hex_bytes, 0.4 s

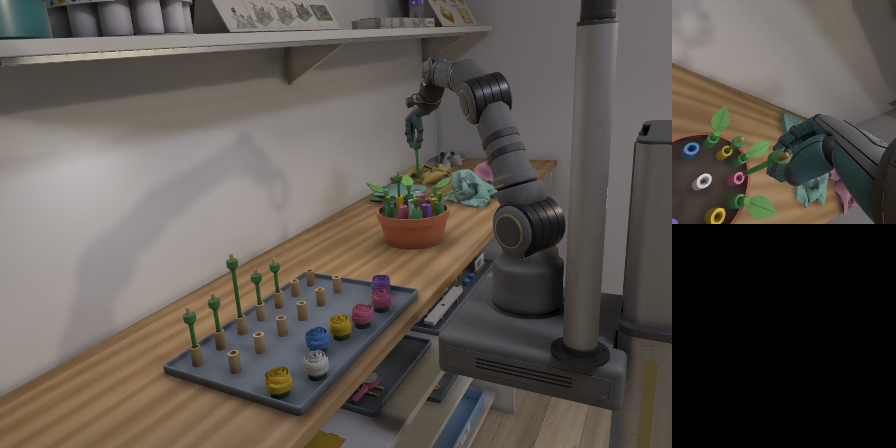R 199 260 1517, 1 100 0, -35 0 94, 15, tips 12 25 105, 20 53 106, 5 53 105. Base. Camera 524, -2 30 95, 100 8 0

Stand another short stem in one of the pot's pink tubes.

7A982F91E7F77ED82AFF1800800800800800800800800800800800800
